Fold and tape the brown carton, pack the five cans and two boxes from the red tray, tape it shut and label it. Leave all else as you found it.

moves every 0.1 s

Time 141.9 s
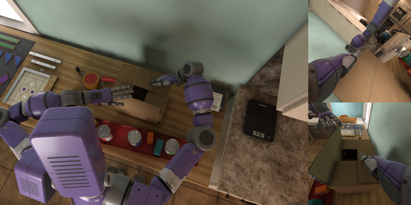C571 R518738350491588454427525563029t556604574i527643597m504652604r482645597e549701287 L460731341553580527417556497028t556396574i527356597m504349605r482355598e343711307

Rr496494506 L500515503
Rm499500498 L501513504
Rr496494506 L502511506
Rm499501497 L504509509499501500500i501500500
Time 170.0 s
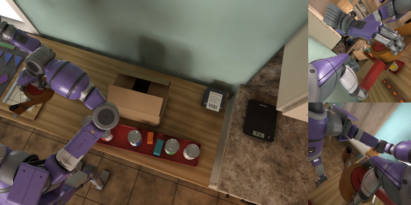C571 R381699339500600500400500497096t516488623i521608622m504605626r487600622e461680304 L382695376518598509411512545066t514494625i521413625m504413625r487411621e299689357

B500468503
B500466503
B500465503
B500463503
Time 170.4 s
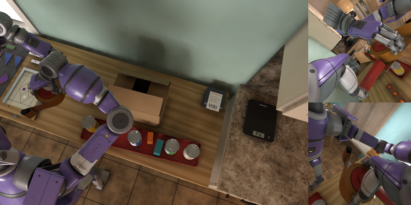C571 R394699335500600500400500497096t516487623i521608622m504605626r487600622e473680301 L394695372518598509411512544066t514494625i521413625m504413625r487411621e311689352

B500462503
Rt496536501i498467505r502493501 B500461503
B500460503
B500460504
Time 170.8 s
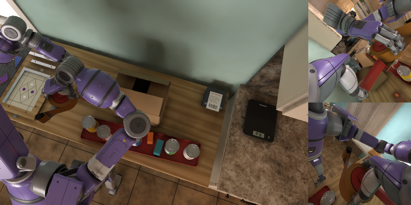C571 R407699331500600500400500496096t516487623i521608622m504605626r487600622e489680297 L407695367517598509411512543066t514494625i521413625m504413625r487411621e326689347

B500460504
B500459503
B500459503
B500459503
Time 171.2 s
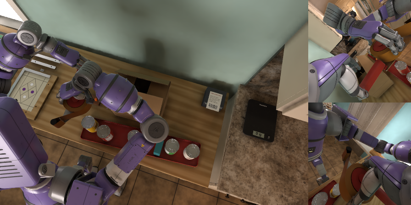C571 R425699325500600500400500495096t516490623i521607622m504604626r488600622e505680293 L424695362517598509410512542066t514494625i521413625m504413625r487411621e342689341

Rt496534501i499468505r502494501 B500460503
B500462503
B500463504
B500464503
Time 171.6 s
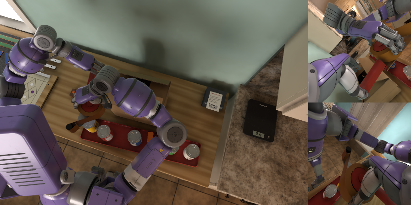C571 R440699321500600500400500494096t515489623i522608622m505605626r488600622e520680289 L438695357517598509410512541066t514494625i521413625m504413625r487411621e356689335

B500465503
B500466503
B500469503
B500471502
